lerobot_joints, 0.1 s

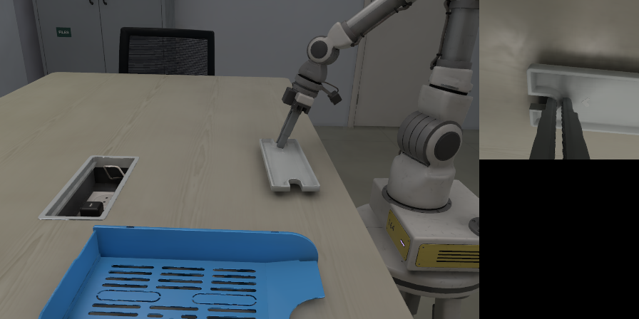R joints -19 -12 -47 140 3 31 -34, 324 -136 32, 34 1 -94, -5 100 0, 6. Torso joints 36. Camera 441 834 401, -1 -92 -40, -100 0 3
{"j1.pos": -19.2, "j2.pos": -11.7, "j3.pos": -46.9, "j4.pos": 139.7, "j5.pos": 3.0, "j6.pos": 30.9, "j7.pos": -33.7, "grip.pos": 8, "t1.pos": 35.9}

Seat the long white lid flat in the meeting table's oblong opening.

{"j1.pos": -18.4, "j2.pos": -12.7, "j3.pos": -45.4, "j4.pos": 138.6, "j5.pos": 1.8, "j6.pos": 32.9, "j7.pos": -31.9, "grip.pos": 0, "t1.pos": 35.9}
